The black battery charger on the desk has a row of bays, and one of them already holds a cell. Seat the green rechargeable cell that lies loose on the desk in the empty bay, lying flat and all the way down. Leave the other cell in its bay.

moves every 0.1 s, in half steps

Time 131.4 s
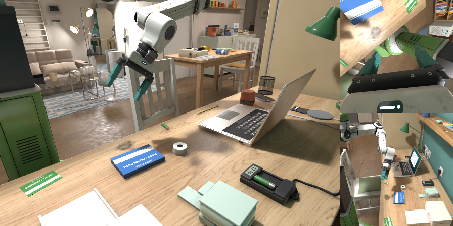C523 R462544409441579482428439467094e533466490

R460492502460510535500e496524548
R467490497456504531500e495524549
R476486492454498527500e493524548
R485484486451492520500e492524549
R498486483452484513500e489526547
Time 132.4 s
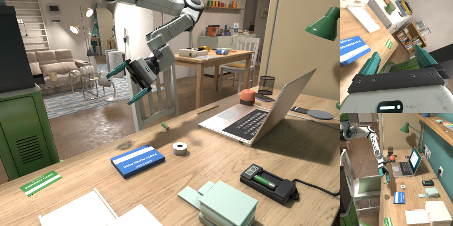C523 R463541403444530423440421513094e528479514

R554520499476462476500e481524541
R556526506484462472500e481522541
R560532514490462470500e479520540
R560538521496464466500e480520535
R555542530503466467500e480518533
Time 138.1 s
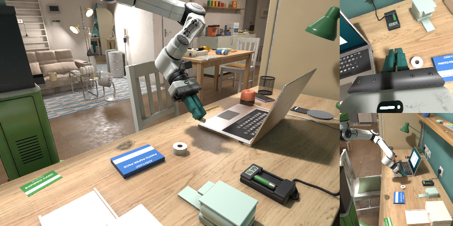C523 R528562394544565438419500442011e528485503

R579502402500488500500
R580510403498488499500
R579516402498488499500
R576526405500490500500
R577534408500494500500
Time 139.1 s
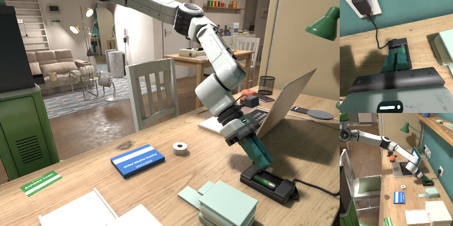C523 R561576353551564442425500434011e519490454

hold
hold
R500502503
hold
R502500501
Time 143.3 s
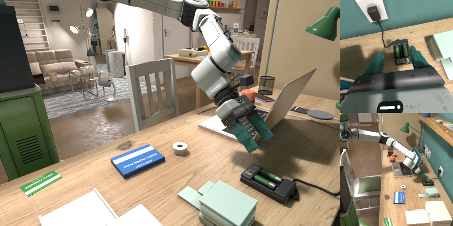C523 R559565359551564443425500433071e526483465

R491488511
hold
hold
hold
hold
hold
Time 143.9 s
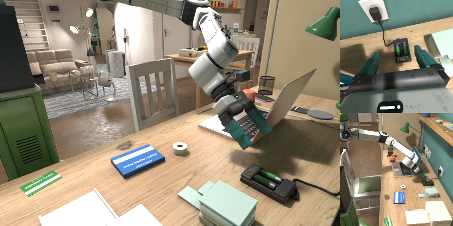C523 R557562361551564443425501433094e527483467

hold
hold
hold
hold
hold
hold
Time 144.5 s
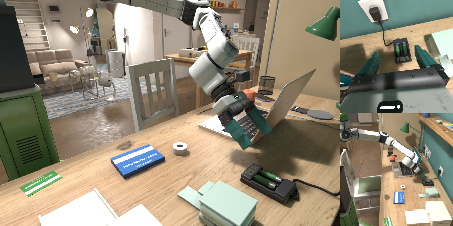C523 R557562361551564443425501433094e527483467

hold
hold
hold
hold
hold
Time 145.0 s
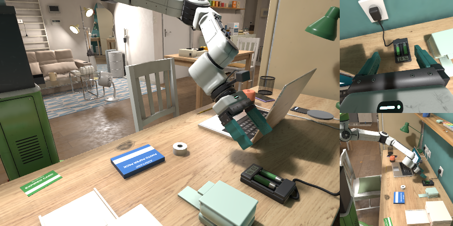C523 R557562361551564443425501433094e527483467

done
